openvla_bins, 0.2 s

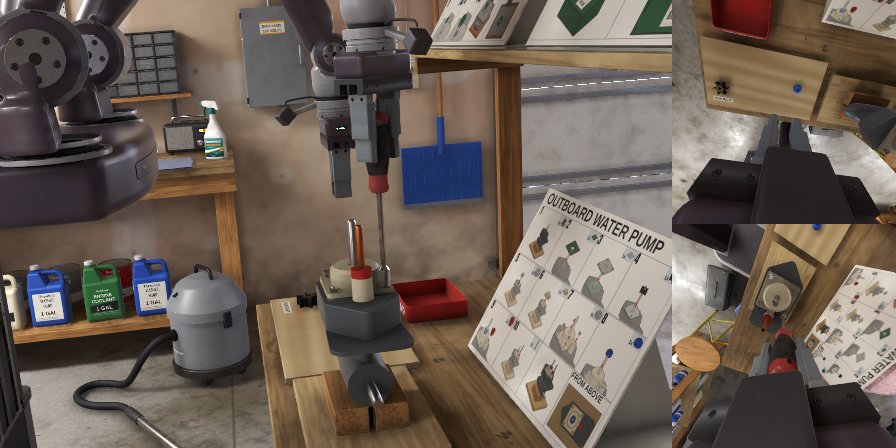R 53 -94 1000, 7 97 22, 69 -21 69, 33. L 10 -59 1328, 7 97 23, 14 22 -97, 19. Base. Camera 533, -7 -97 -23

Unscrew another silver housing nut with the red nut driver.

127 128 128 123 45 109 62 128 128 128 128 128 128 52 128 128 128
